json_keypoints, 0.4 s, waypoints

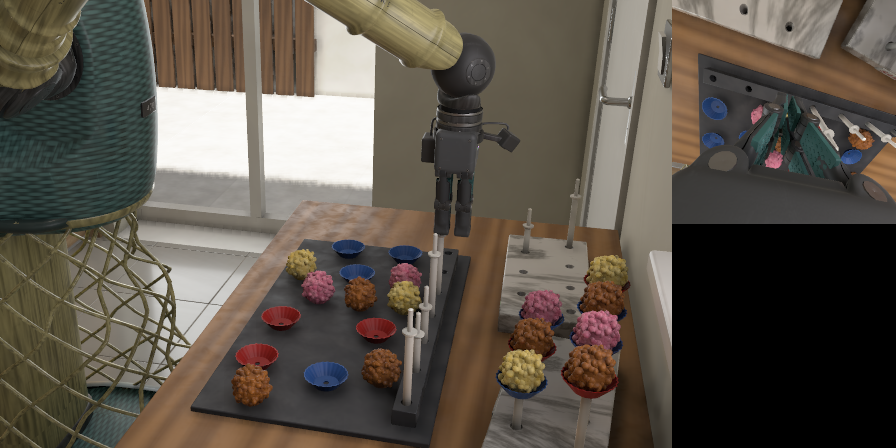R 786 -272 149, 0 0 -100, -3 -100 0, 5. Base. Camera 841 -1386 627, -18 90 -40, 98 20 0
{"arm": {"points": [786.1, -272.3, 269.0, 786.4, -259.5, 149.0, 785.6, -284.2, 148.9]}, "base": [0.0, 0.0, 0.000]}

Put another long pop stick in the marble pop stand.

{"arm": {"points": [786.7, -271.4, 278.1, 786.9, -261.0, 158.2, 786.3, -281.0, 158.1]}}
